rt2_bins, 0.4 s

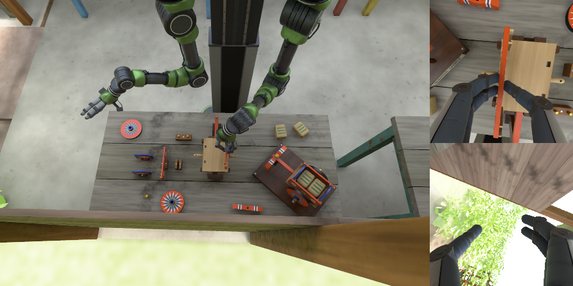R 323 -645 326, 72 -69 -12, 38 25 89, 66, tips 0 -42 145, 12 41 147, -12 41 147. L 427 -29 186, 24 6 -97, 0 -100 -6, 2, tips 0 10 144, 12 -9 146, -12 -9 146. Base. Camera 811 -57 1302, -35 -2 -94, -2 100 -2

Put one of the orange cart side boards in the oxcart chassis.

0 128 128 128 128 128 128 122 128 128 128 128 128 128 128 128 128 130 127 121 128 128 128 255 128 128 128 128 128 128 128 128 128 128 128 128
